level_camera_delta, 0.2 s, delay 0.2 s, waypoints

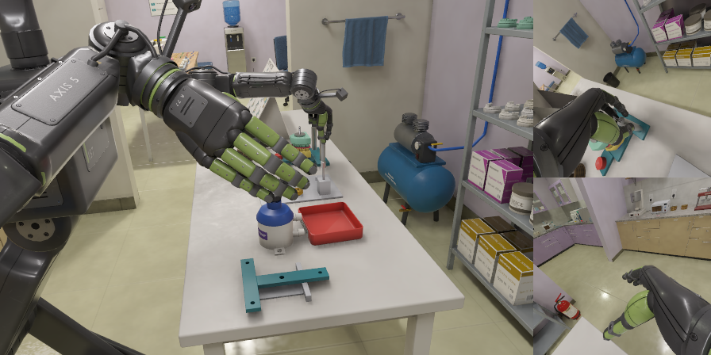R 8 169 444, 70 66 27, 36 0 -93, 96, tips 15 -12 123, 21 106 124, 4 106 125, -13 107 122, -28 104 102. L 150 403 1182, 1 100 6, -46 6 -88, 13, tips 23 -33 124, 22 -63 125, 0 -60 125, -10 -42 60, -22 -40 54. Base. Camera 497, -2 41 91, 100 6 0

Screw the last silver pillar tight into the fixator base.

R500500500499499500500t500500500i500500500r500500500 L500501500500500500487t490486497i497516496m504509497r500500500l500500501 B500500500
